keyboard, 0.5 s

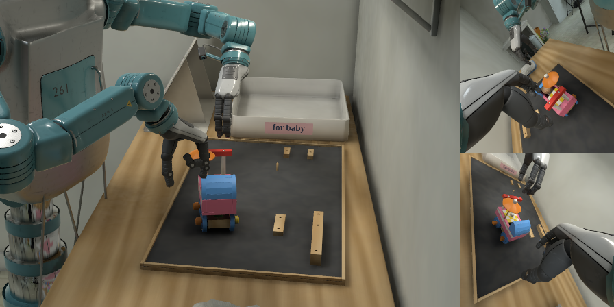R -79 600 1392, 0 100 0, 84 0 54, 39, tips 15 9 125, 15 83 125, 6 44 74. L -4 580 1632, 1 100 -4, 12 4 99, 59, tips 15 -10 125, 24 -84 126, 6 -84 125. Base. Camera 791, 0 37 93, 100 -1 0

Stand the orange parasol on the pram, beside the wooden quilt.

R> x1 L> d48 f18 w63 i2 q16 j1
